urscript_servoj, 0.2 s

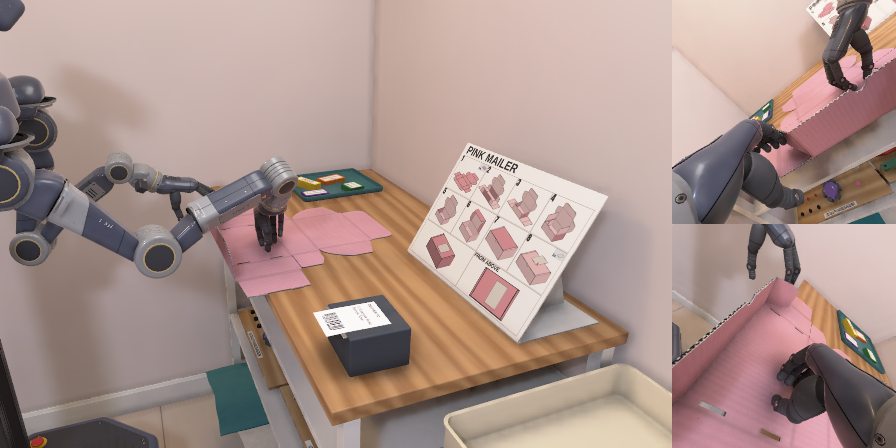R joints -5 54 -4 54 40 -99 -71, 575 -33 867, 1 0 -100, 2 100 0, 21, tips 15 29 124, 21 64 125, 4 65 125, -12 65 122, -28 67 109. L joints 9 -6 -19 131 -14 -67 10, 442 168 893, 37 2 -93, -93 -4 -37, 71, tips 15 -3 125, 20 -88 126, 4 -91 126, -13 -91 121, -27 -92 108. Torso joints 531. Base. Camera 300 -1234 1419, 33 86 -38, 93 -36 0
servoj([-0.0924, 0.9509, -0.0695, 0.9449, 0.6979, -1.7220, -1.2434]) # right
rq_move(200) # right
set_thumb([0.015, 0.029, 0.124]) # right
set_index([0.021, 0.064, 0.125]) # right
set_middle([0.004, 0.065, 0.125]) # right
set_ring([-0.012, 0.065, 0.122]) # right
set_little([-0.028, 0.067, 0.109]) # right
servoj([0.1516, -0.1114, -0.3375, 2.2878, -0.2395, -1.1720, 0.1812]) # left
rq_move(65) # left
set_thumb([0.015, -0.003, 0.125]) # left
set_index([0.020, -0.088, 0.126]) # left
set_middle([0.004, -0.091, 0.126]) # left
set_ring([-0.013, -0.091, 0.121]) # left
set_little([-0.027, -0.092, 0.108]) # left
set_torso([0.531])
set_base([0.000, 0.000, 0.0000])

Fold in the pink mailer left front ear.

servoj([-0.0924, 0.9372, -0.0736, 0.9311, 0.6902, -1.7084, -1.2552]) # right
rq_move(186) # right
set_thumb([0.013, 0.027, 0.124]) # right
set_index([0.022, 0.070, 0.127]) # right
set_ring([-0.012, 0.066, 0.122]) # right
servoj([0.0974, -0.0258, -0.4047, 2.2319, -0.3306, -1.2237, 0.2919]) # left
rq_move(60) # left
set_index([0.021, -0.091, 0.126]) # left
set_ring([-0.013, -0.091, 0.122]) # left
set_little([-0.028, -0.092, 0.108]) # left
set_base([0.000, 0.000, -0.0002])
